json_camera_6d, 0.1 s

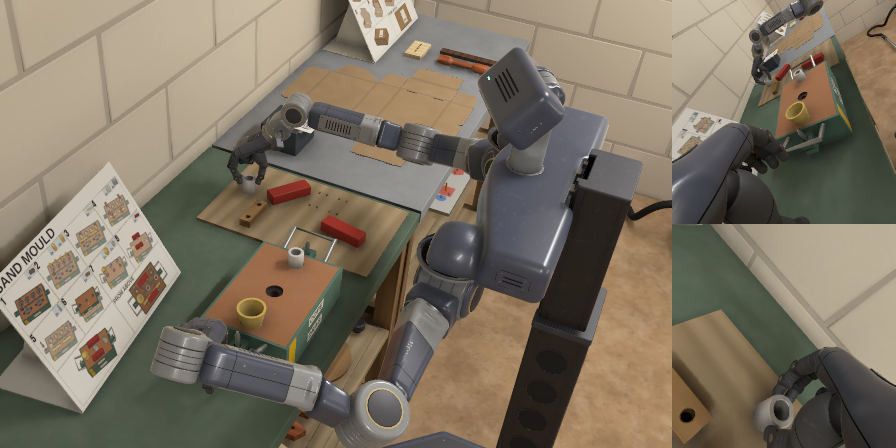R -221 -115 2080, -7 78 62, -99 -13 5, 29, tips 15 23 125, 24 67 126, 6 67 125, -10 40 65, -21 39 59. L -204 238 1377, -5 67 74, -8 74 -67, 62, tips 15 -8 125, 21 -85 126, 4 -85 126, -13 -86 122, -28 -87 109. Base. Camera 2109, 7 -79 -61
{"right": {"position": [-0.221, -0.115, 2.080], "rotation": [-0.123, 0.607, -0.785, -0.990, -0.130, 0.055], "gripper": 0.029, "thumb": [0.015, 0.023, 0.125], "index": [0.024, 0.067, 0.126], "middle": [0.006, 0.067, 0.125], "ring": [-0.010, 0.040, 0.065], "little": [-0.021, 0.039, 0.059]}, "left": {"position": [-0.204, 0.238, 1.377], "rotation": [0.996, 0.092, -0.018, -0.081, 0.738, -0.670], "gripper": 0.062, "thumb": [0.015, -0.008, 0.125], "index": [0.021, -0.085, 0.126], "middle": [0.004, -0.085, 0.126], "ring": [-0.013, -0.086, 0.122], "little": [-0.028, -0.087, 0.109]}, "base": [0.000, 0.000, 0.000]}

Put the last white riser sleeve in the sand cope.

{"right": {"position": [-0.222, -0.115, 2.079], "rotation": [-0.123, 0.607, -0.785, -0.990, -0.130, 0.055], "gripper": 0.014, "thumb": [0.016, 0.035, 0.122], "index": [0.023, 0.060, 0.124], "middle": [0.006, 0.063, 0.123], "ring": [-0.010, 0.040, 0.062], "little": [-0.020, 0.040, 0.056]}, "left": {"position": [-0.204, 0.238, 1.377], "rotation": [0.996, 0.092, -0.018, -0.081, 0.737, -0.671], "gripper": 0.062, "thumb": [0.015, -0.008, 0.125], "index": [0.021, -0.085, 0.126], "middle": [0.004, -0.085, 0.126], "ring": [-0.013, -0.085, 0.122], "little": [-0.028, -0.087, 0.109]}, "base": [0.000, 0.000, 0.000]}
